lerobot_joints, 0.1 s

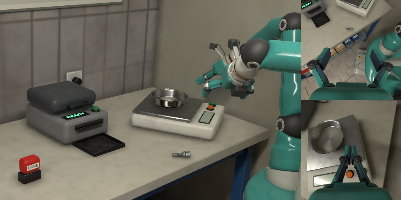R joints 72 -1 110 63 38 89, 322 -626 1038, 72 -25 -65, -45 -88 -16, 0. L joints -23 -8 110 24 61 111, 348 36 1200, 14 -72 -68, -99 -16 -4, 96. Torso joints 512. Camera 597 1328 1621, -4 -94 -33, -100 1 7
{"right_j1.pos": 72.2, "right_j2.pos": -1.3, "right_j3.pos": 110.3, "right_j4.pos": 62.8, "right_j5.pos": 37.9, "right_j6.pos": 89.1, "right_grip.pos": 0, "left_j1.pos": -22.8, "left_j2.pos": -7.7, "left_j3.pos": 110.1, "left_j4.pos": 23.7, "left_j5.pos": 60.9, "left_j6.pos": 111.0, "left_grip.pos": 100, "t1.pos": 512.1}

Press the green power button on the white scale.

{"right_j1.pos": 77.3, "right_j2.pos": -3.1, "right_j3.pos": 115.3, "right_j4.pos": 66.6, "right_j5.pos": 36.8, "right_j6.pos": 77.3, "right_grip.pos": 0, "left_j1.pos": -22.8, "left_j2.pos": -7.7, "left_j3.pos": 110.1, "left_j4.pos": 23.7, "left_j5.pos": 60.9, "left_j6.pos": 111.0, "left_grip.pos": 100, "t1.pos": 512.1}
